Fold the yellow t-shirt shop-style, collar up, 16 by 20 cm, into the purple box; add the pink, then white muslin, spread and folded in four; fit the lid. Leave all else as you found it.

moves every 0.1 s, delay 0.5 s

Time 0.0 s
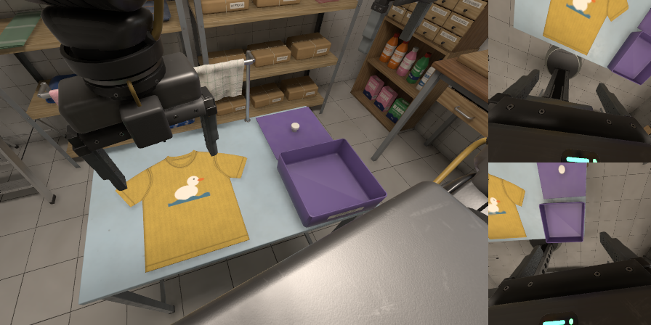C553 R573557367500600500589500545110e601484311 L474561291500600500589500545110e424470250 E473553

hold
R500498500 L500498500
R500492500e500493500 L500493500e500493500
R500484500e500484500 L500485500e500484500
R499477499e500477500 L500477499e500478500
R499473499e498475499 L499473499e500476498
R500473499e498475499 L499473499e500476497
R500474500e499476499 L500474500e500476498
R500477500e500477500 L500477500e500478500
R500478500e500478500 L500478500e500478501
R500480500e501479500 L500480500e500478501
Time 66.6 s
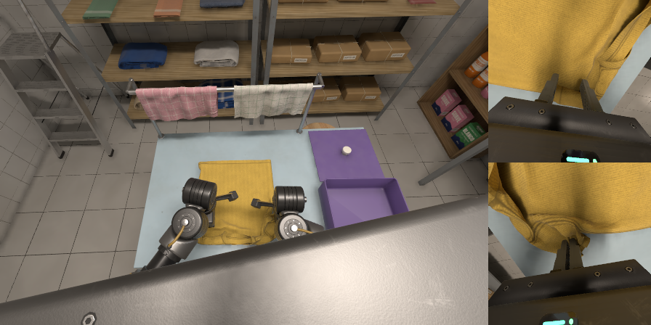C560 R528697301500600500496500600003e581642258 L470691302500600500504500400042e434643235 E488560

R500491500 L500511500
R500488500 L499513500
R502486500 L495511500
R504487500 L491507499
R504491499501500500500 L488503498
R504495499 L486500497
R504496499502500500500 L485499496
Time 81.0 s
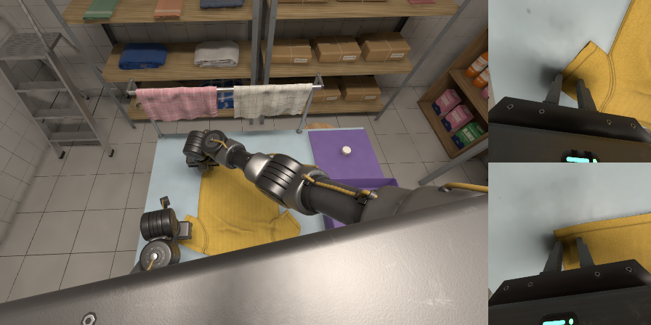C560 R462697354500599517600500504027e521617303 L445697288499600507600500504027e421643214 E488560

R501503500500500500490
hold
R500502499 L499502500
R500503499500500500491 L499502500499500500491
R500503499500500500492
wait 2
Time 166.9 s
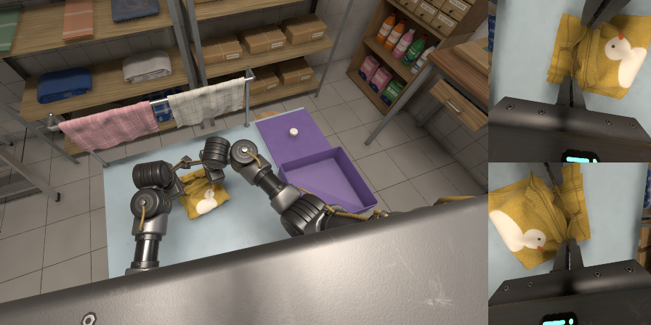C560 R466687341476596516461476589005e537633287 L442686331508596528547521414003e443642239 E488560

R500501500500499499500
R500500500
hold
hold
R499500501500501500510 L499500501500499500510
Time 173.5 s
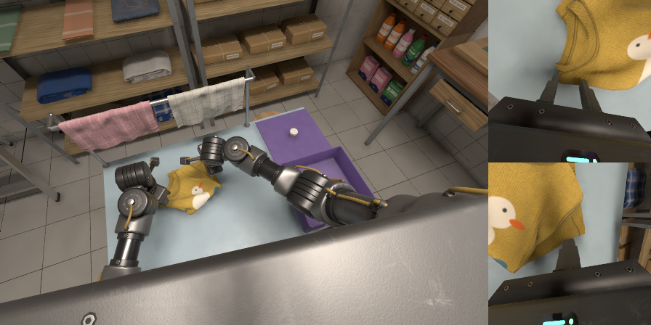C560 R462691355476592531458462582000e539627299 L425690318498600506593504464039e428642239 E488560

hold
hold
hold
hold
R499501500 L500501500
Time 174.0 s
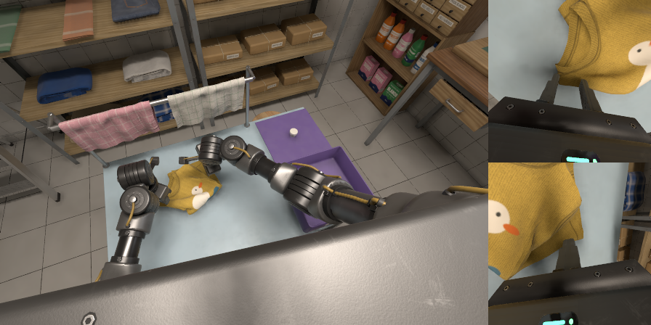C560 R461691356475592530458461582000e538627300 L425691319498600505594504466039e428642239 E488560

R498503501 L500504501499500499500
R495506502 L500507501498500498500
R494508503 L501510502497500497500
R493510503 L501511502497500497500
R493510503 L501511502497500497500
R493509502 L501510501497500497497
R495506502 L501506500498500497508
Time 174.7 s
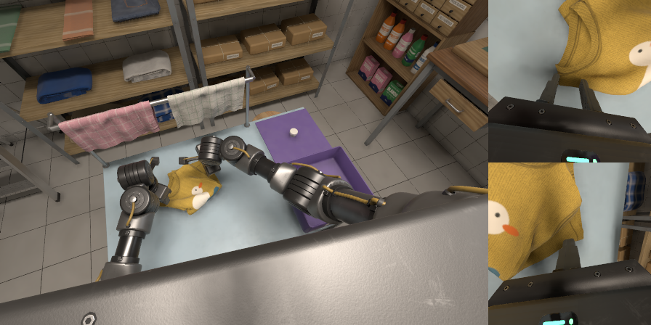C560 R460692356475592530458461582000e537626300 L425692319499600504594503466039e429642240 E488560

R498504500 L500501500
R500503499
hold
L500501501
L500502501
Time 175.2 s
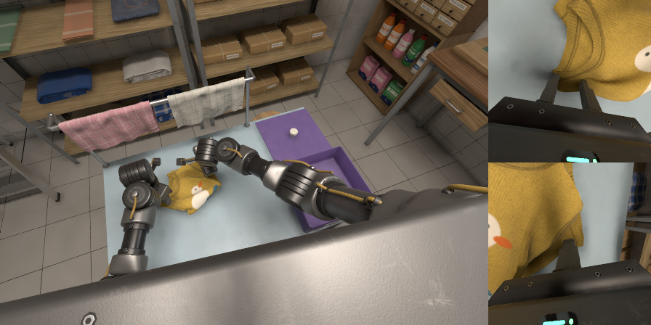C560 R457696357475592531458461582000e532623301 L425697320504600499594496466039e433642244 E488560

hold
R500502499
hold
R500503499
hold
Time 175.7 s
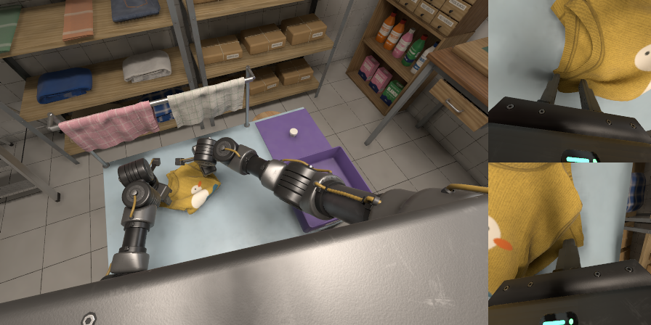C560 R456696358475592531458461582000e532623301 L425697320505600499594495466037e433642245 E488560

hold
hold
L500502500499500500490
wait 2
L500503500
hold
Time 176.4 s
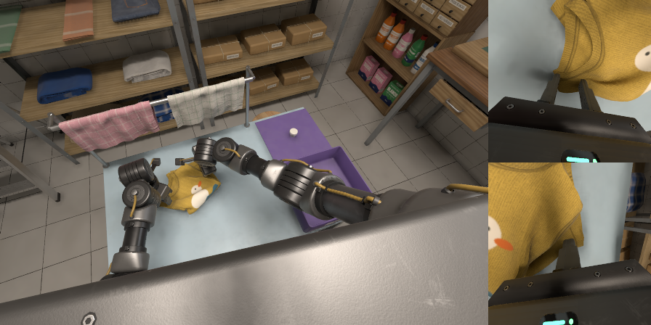C560 R456696358475592531458461582000e532623302 L425697320505600499594495466037e433642245 E488560

hold
L499503500500500500490
hold
hold
hold
L499503500500500500490
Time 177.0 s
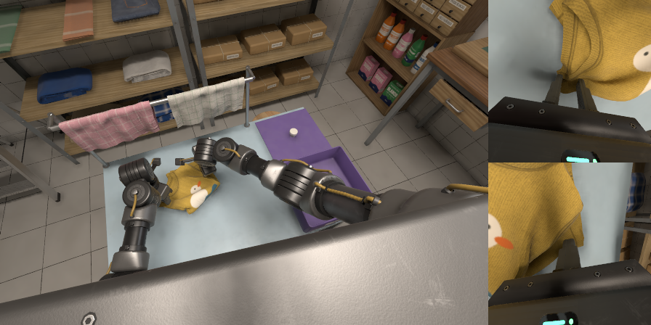C560 R456696358475592531458461582000e532623302 L425697320505600498594494466028e433642245 E488560

hold
L500503500
hold
L500503500500500500495
L499503500500500500495
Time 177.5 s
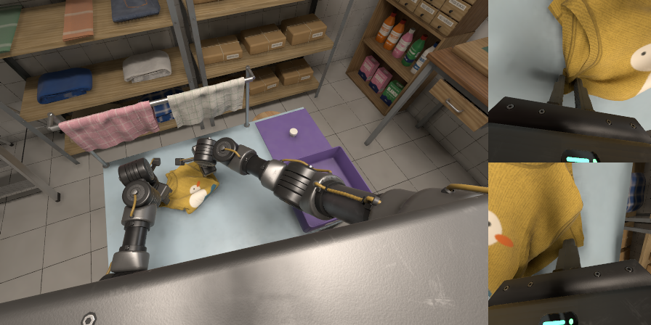C560 R456696358475592531458461582000e532623302 L425697320505600498594494466010e433642245 E488560

hold
L500503500
hold
hold
hold
hold
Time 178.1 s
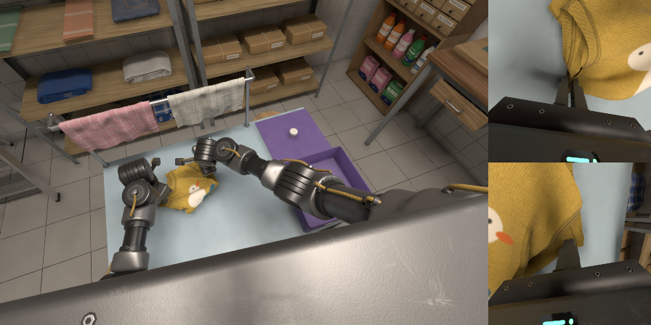C560 R456696358475592531458461582000e532623302 L425697320506600498594494466007e433642245 E488560

hold
L500501500501501501500
L500498500502501501500
L500494501503502501500
L500491501503502501500
L501489501504503501500
L501490501504502501500
L500491501503502501500
L500494501502501501500
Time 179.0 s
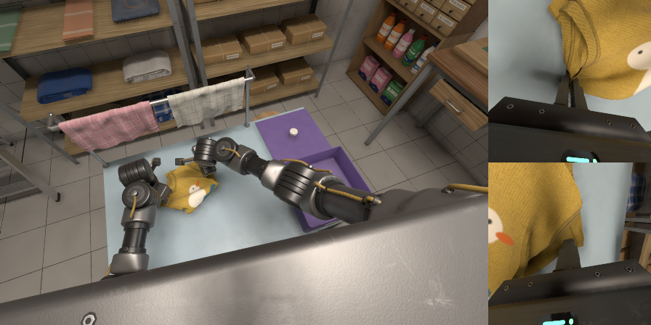C560 R456696357475592531458461582000e532623301 L425696320504600501593496464006e433642244 E488560

L500497501
hold
hold
hold
hold
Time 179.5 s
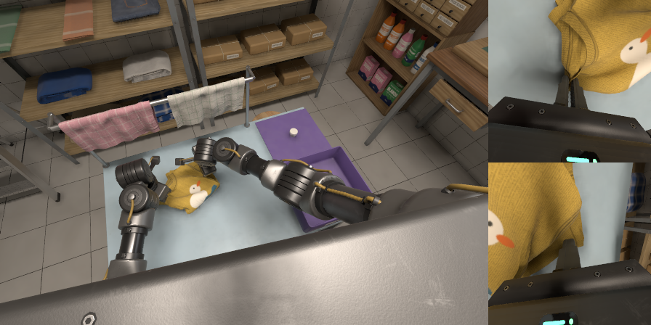C560 R456696357475592531458461582000e532623301 L425691320503600506592500461006e432642241 E488560

L500497502502502500500
L501494504504504501500
L502490506506505501500
L503487508508507502500
L504486510509509502500
L505488511508510502500
L507492512507511502500
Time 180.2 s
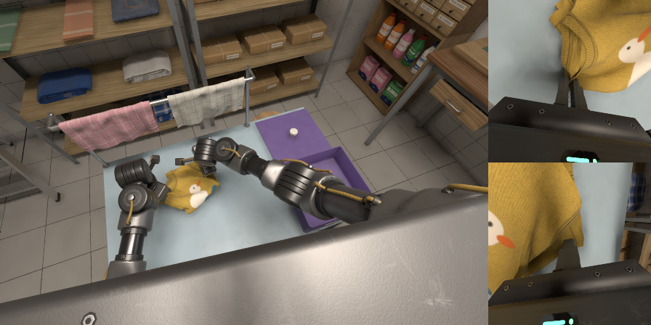C560 R456696357475592531458461582000e532623301 L426690321503600509591501459006e432643240 E488560

L507497513506513502500
L508500514505513502500
L508501515503513502500
L508502514503513502500
L508502515503514501500
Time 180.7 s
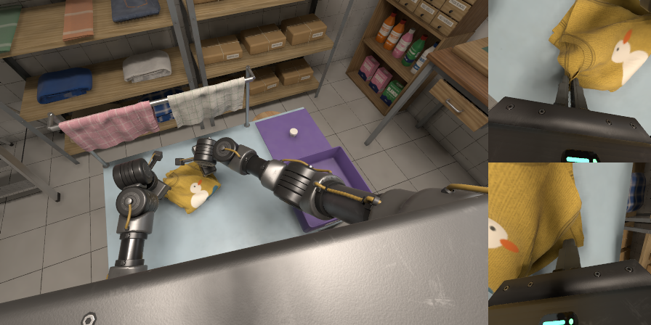C560 R456696358475592531458461582000e532623302 L428684326502598522584511446006e434643238 E488560

L508505513502514501500
L507506514502513502500
L506510512501511502500
L505512510501509502500
L504511507501507501500
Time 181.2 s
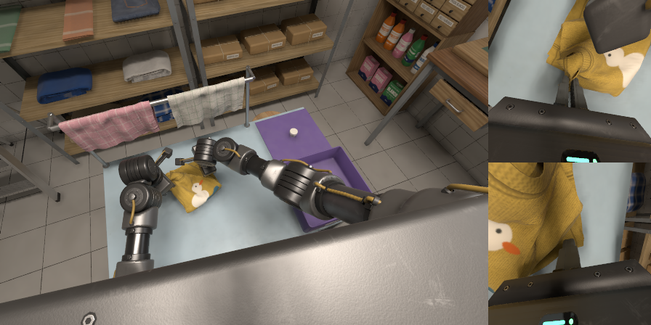C560 R456696357475592531458461582000e532623301 L432684333505596527568517429006e439642242 E488560

L502507504501505501500
L501503502501502500490
L500501501
L500500501500500500500
hold
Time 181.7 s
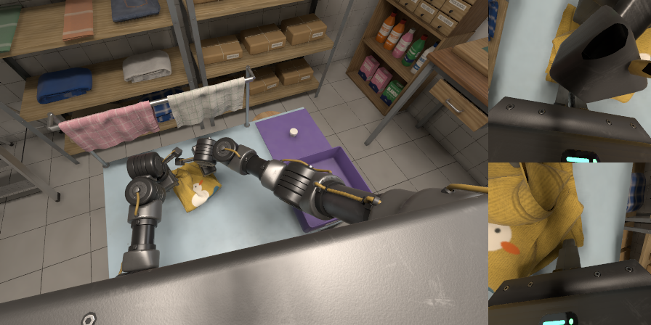C560 R456696357475592531458461582000e532623301 L435689338507596528554520418006e441641246 E488560

hold
L500501500
hold
hold
L500500500
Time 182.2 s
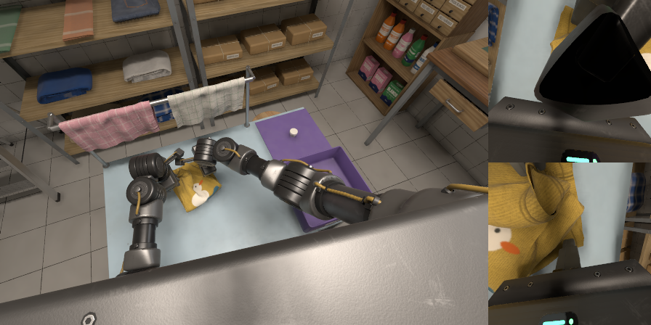C560 R456696357475592531458461582000e532623301 L435690339507595529552521417005e442641246 E488560

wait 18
R502496499500500499510
R503488499500500499523
R507478498
R513473498499500501527
R522475499
R528481500498500500504
R533487501498500500500
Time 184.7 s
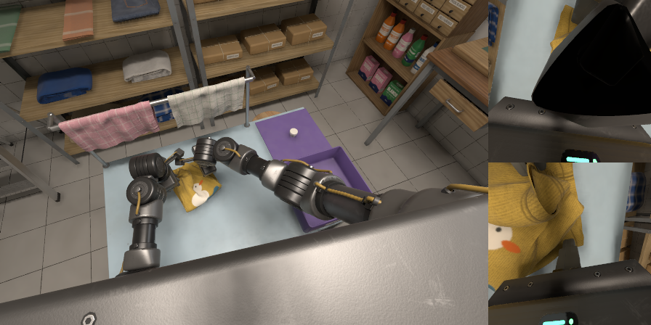C560 R457694357476592531457461582001e533624301 L435690339507595529552521417005e442641246 E488560

R534491502497501500503 L500500500
R535494502497501500500 L500497498500500501500
R534496502497501501503 L502492496
R536498502497501501500 L503487494501500501500
R534498502497501500500 L504484492502500502500
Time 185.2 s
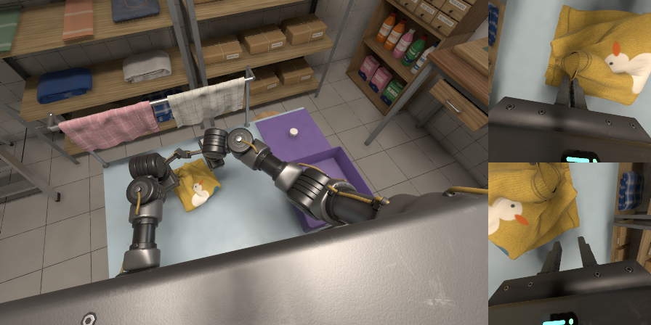C560 R468683357475592529458463583033e542629298 L435690339507595529552521417005e442641246 E488560

R527499501498500500500 L506484491502500502500
R518500500498500500500 L506484491502500502500
R509500501 L506484491502500502500
L506484490502499502500
R500500500 L507485489502499502500
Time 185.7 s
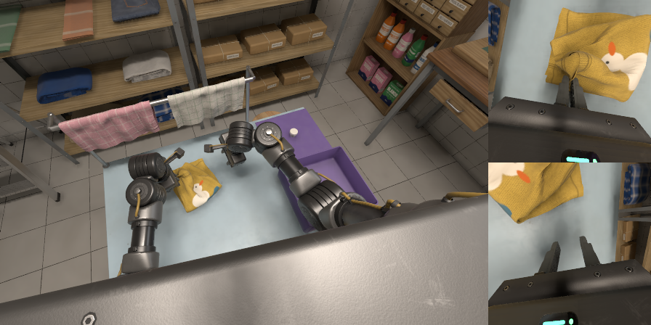C560 R485681358474593525460466585039e549633292 L436685337506595530552523418005e440642243 E488560

L508486489503500502500
L509487489503500503500
L510487489503500502500
L510488489502500502500
L512488488502500502500
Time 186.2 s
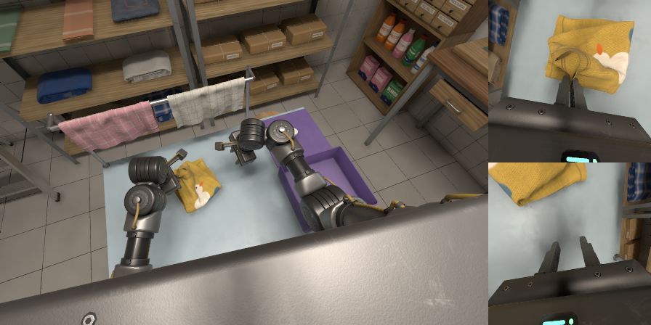C560 R490681358474594523460468586039e549634291 L440677332502594534552528419005e434643238 E488560

L512489488503500502500
L511490489503500502500
L509493491502500501500
L507495493502500501500
hold
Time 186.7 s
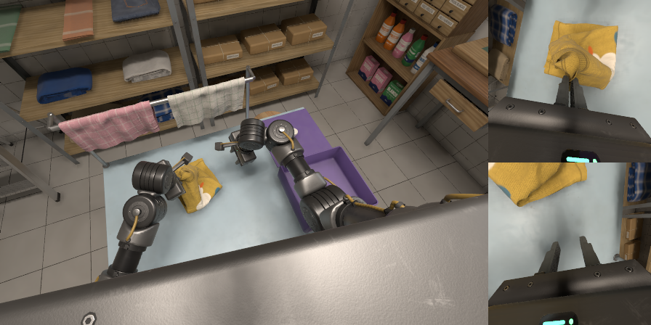C560 R490681358474594523460468586039e549634291 L445671326497593538551534421005e422643235 E488560

hold
hold
hold
hold
hold
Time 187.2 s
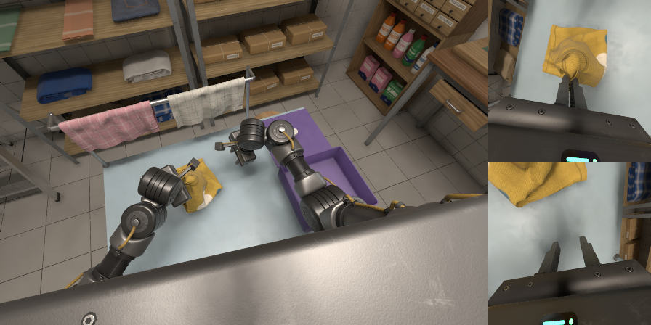C560 R490681358474594523460468586039e549634291 L449667322495591542550539423005e411640237 E488560

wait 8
L497501500499499500500
L493502501499498499500
L488504503498496498500
L485505503497495497500
L483507503497494497500
L483508503497494498500
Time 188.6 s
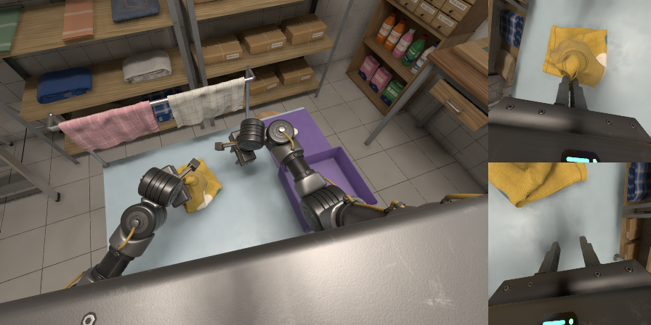C560 R490681358474594523460468586039e549634291 L449667322495591542550538423005e412641236 E488560

L482508503497494498500
L483509503496493497500
L484509502496493497500
L485509503496493498500
L484510502496492498500
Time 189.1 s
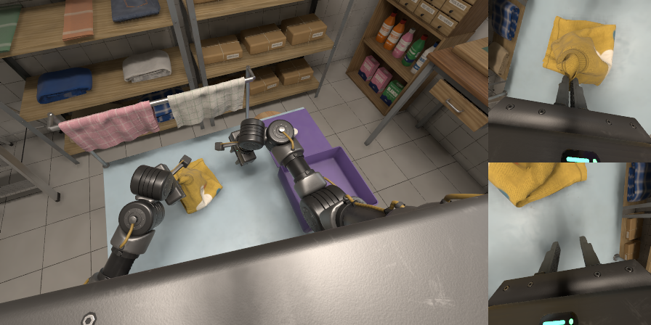C560 R490681358474594523460468586039e549634291 L442670323496593537558532425005e420643233 E488560

L484511502496492497500
L484511502496491497500
L486511502496491498500
L486512501495490498500
L486512500495490497500
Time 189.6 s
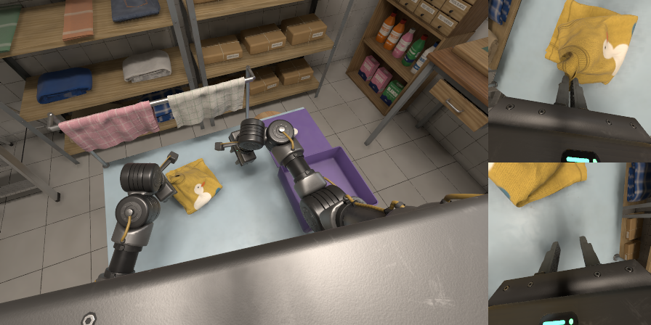C560 R490681358474594523460468586039e549634291 L434675325496595530568525431005e426643235 E488560

L486513501495491497500
L488514501495491498500
L490515501495492498500
L491516501496494498500
L494517501496496498500
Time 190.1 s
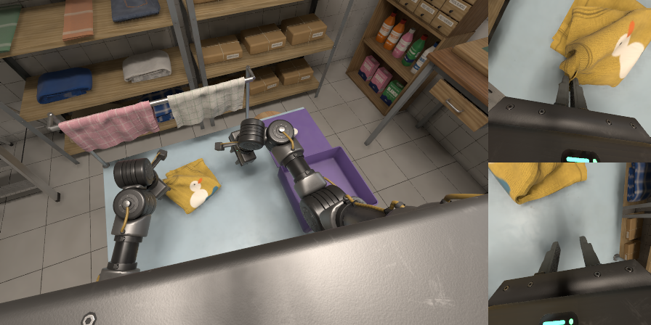C560 R490681358474594523460468586039e549634291 L426681325497598522579516441005e429643238 E488560

L495517500496496498500
L497513501497497499500
L498509501498499499500
hold
L500502499
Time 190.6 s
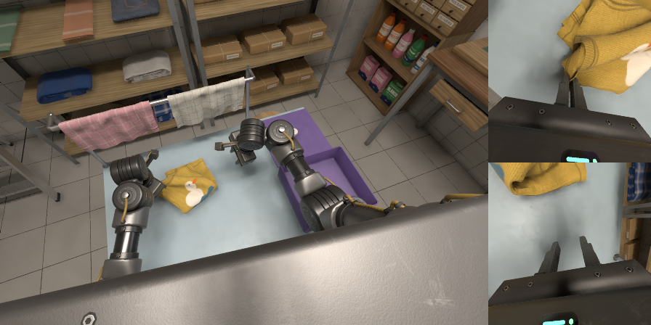C560 R490681358474594523460468586039e549634291 L421688326499599514587508451005e431642243 E488560

L500500499
hold
hold
hold
L503496501501501501500
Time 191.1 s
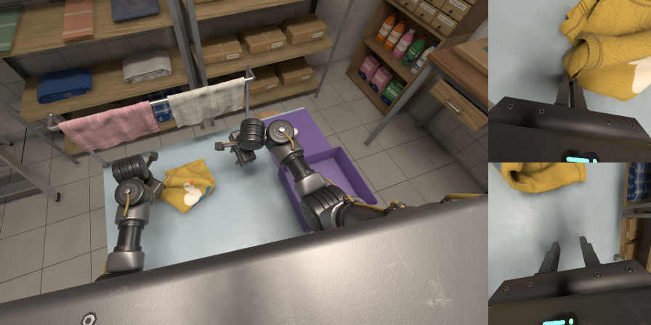C560 R490681358474594523460468586039e549634291 L420693326500600509588504453005e432641245 E488560

L507491501503502501500
L512486500505505502500
L515482500507506502500
L517480499507507502500
L518480499507507502500
L518481499507508503500
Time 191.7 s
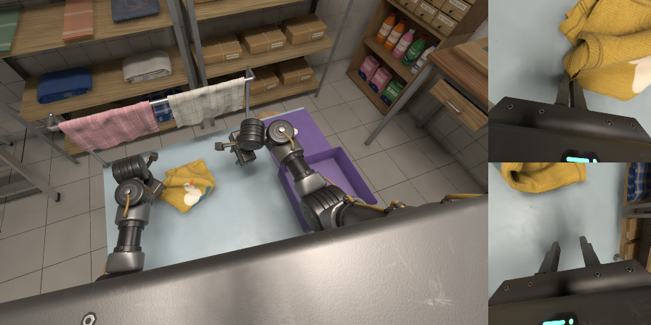C560 R490681358474594523460468586039e549634291 L420692326499599511587506452005e431642244 E488560

L518482498507507503500
L518481498507507503500
L518482496506507504500e479499494
L519482496506508504500e474498498
L519482496506507504500e472496501
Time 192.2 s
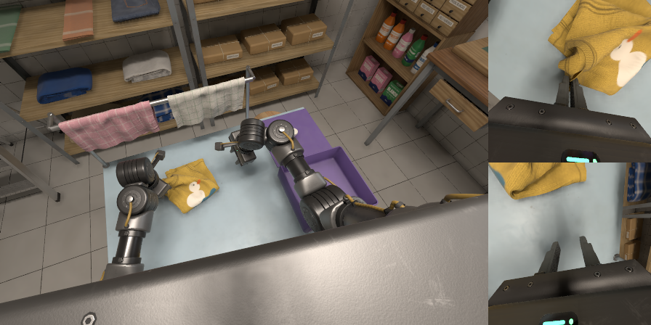C560 R490681358474594523460468586039e549634291 L428683326497598522581515444005e429643237 E488560

L519482496506507505500
L519482495506507505500
L519483494505507505500
L519483494505507505500
L519484493505507506500
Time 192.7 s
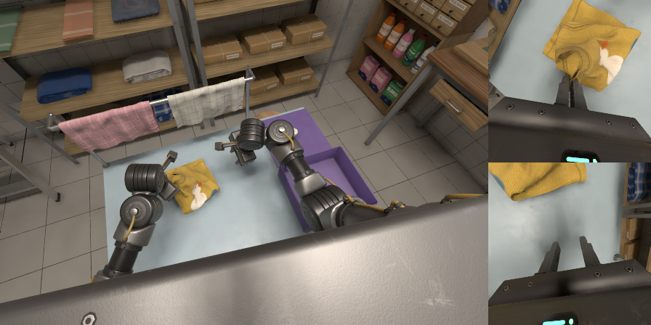C560 R490681358474594523460468586039e549634291 L437674324494594534572527436005e418642235 E488560

L519485492505507506500
L519485491505507505500
L519487489504506505500
L520490487503506504500
L519494484501505503500
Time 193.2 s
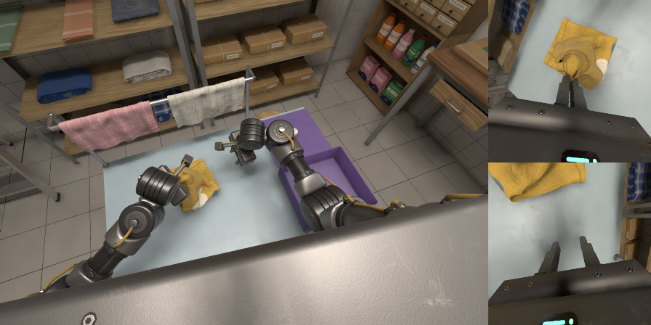C560 R490681358474594523460468586039e549634291 L447665322490589544561540432005e400636244 E488560

L518499482500505502500
L517502481500504502500
L516505480499503502500
L515507480499503501500
L514509479498503501500
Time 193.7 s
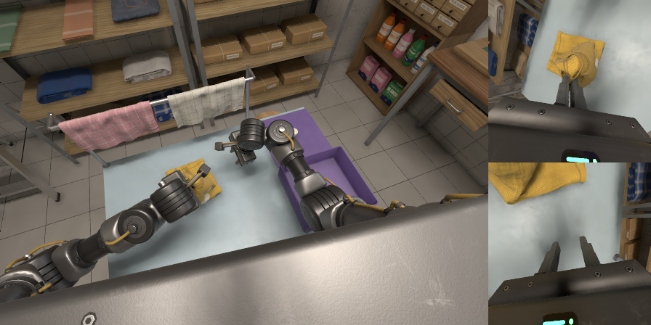C560 R490681358474594523460468586039e549634291 L456659316487585552549551429005e395629256 E488560

L513510479
L513512479498502501500
L512512479498502501500
L510514479497502501500
L507515479497501500500
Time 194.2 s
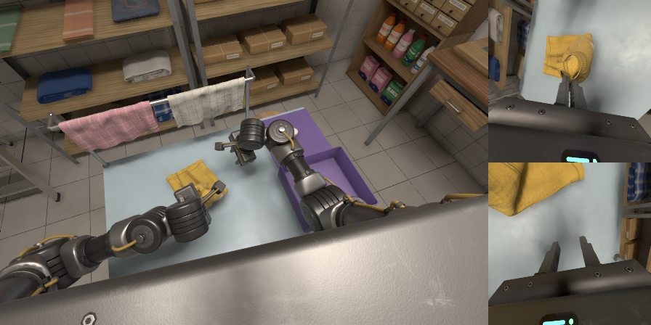C560 R490681358474594523460468586039e549634291 L464661306488585552544551426005e397629259 E488560

L505517479496501499500
L503518480495501499500
L501520480494501498500
L499521482494500498500
L498521483493500497500
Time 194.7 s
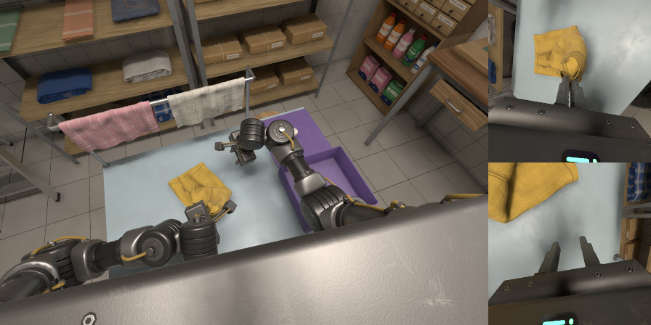C560 R490681358474594523460468586039e549634291 L470667295488586549541549423005e401631258 E488560

L498522483493501497500
L497522482494501497500
L496522483494501497500
L496522484493501495500
L496521485494500495500
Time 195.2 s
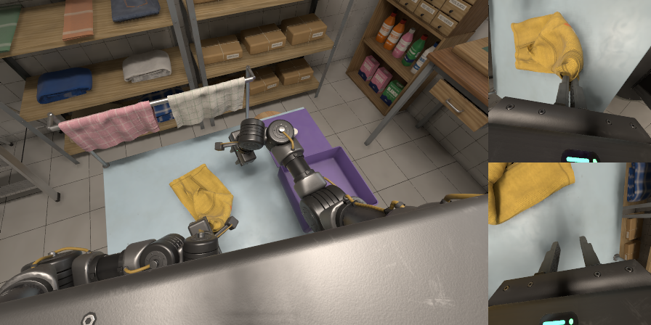C560 R490681358474594523460468586039e549634291 L471677285491591541541541419005e399633250 E488560

L496517488496500496500
L498511493497500497500
L498505497
L500502498
hold
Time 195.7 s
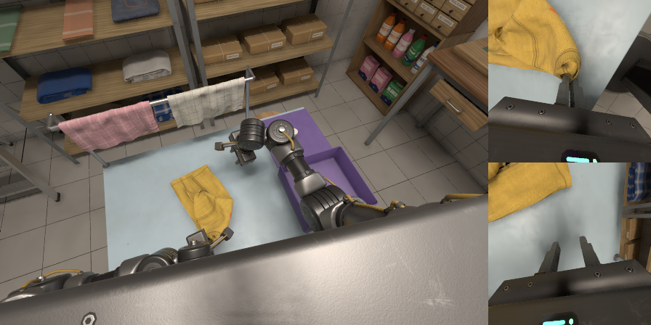C560 R490681358474594523460468586039e549634291 L469688277498596530542528414005e396635236 E488560

L500500500
hold
hold
hold
R496500495500500500503
